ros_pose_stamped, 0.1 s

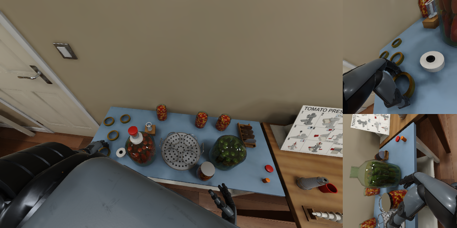R 257 -128 130, 67 74 -7, 50 -51 -70, 96, tips 16 -11 122, 29 104 124, 6 104 125, -13 40 66. L 183 524 19, 0 0 -100, -92 -38 0, 65, tips 16 -7 124, 27 -88 125, 6 -88 124, -13 -40 63. Base. Head 25 53. Camera 117 31 770, 55 25 -80, 42 -91 0
right_pose: {position: {x: 0.2574, y: -0.1283, z: 0.1297}, orientation: {x: -0.730, y: -0.023, z: -0.473, w: 0.493}}
right_gripper: {position: 0.0960}
right_thumb: {thumb_x: 0.0165, thumb_y: -0.0112, thumb_z: 0.1223}
right_index: {index_x: 0.0288, index_y: 0.1036, index_z: 0.1240}
right_middle: {middle_x: 0.0056, middle_y: 0.1044, middle_z: 0.1246}
right_ring: {ring_x: -0.0131, ring_y: 0.0400, ring_z: 0.0663}
left_pose: {position: {x: 0.1825, y: 0.5241, z: 0.0189}, orientation: {x: 0.831, y: -0.556, z: 0.003, w: 0.001}}
left_gripper: {position: 0.0650}
left_thumb: {thumb_x: 0.0156, thumb_y: -0.0065, thumb_z: 0.1237}
left_index: {index_x: 0.0273, index_y: -0.0883, index_z: 0.1248}
left_middle: {middle_x: 0.0056, middle_y: -0.0878, middle_z: 0.1245}
left_ring: {ring_x: -0.0132, ring_y: -0.0402, ring_z: 0.0630}
base: {forward: 0.0000, left: 0.0000, turn_left: 0.000}
head: {pan: 0.435, tilt: 0.926}

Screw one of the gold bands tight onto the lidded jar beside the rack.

right_pose: {position: {x: 0.2575, y: -0.1262, z: 0.1259}, orientation: {x: -0.738, y: -0.113, z: -0.521, w: 0.414}}
right_thumb: {thumb_x: 0.0165, thumb_y: -0.0116, thumb_z: 0.1227}
right_index: {index_x: 0.0286, index_y: 0.1040, index_z: 0.1239}
right_middle: {middle_x: 0.0056, middle_y: 0.1048, middle_z: 0.1245}
right_ring: {ring_x: -0.0132, ring_y: 0.0399, ring_z: 0.0664}
left_pose: {position: {x: 0.1819, y: 0.5227, z: 0.0437}, orientation: {x: 0.827, y: -0.563, z: 0.001, w: 0.004}}
left_gripper: {position: 0.0500}
left_thumb: {thumb_x: 0.0194, thumb_y: -0.0441, thumb_z: 0.1167}
left_index: {index_x: 0.0254, index_y: -0.0676, index_z: 0.1228}
left_middle: {middle_x: 0.0056, middle_y: -0.0689, middle_z: 0.1205}
left_ring: {ring_x: -0.0132, ring_y: -0.0402, ring_z: 0.0609}
